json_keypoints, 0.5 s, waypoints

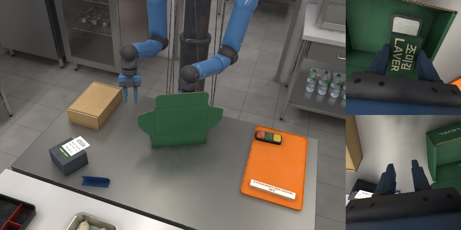R 373 -308 151, 26 2 -96, -7 100 0, 34. L 427 -47 117, 0 1 -100, -17 98 1, 54. Base. Camera 1573 -119 1111, -75 0 -66, -2 100 3
{"right": {"points": [341.7, -310.4, 266.8, 375.0, -334.8, 150.9, 371.4, -280.8, 151.2]}, "left": {"points": [426.9, -48.1, 237.2, 420.9, -10.9, 117.4, 433.7, -83.6, 117.0]}, "base": [0.0, 0.0, 0.000]}

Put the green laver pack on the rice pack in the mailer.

{"right": {"points": [342.4, -310.2, 266.6, 375.6, -334.8, 150.8, 372.1, -280.8, 150.9]}, "left": {"points": [449.1, -42.5, 165.8, 442.5, -7.6, 45.7, 455.0, -78.3, 45.9]}}
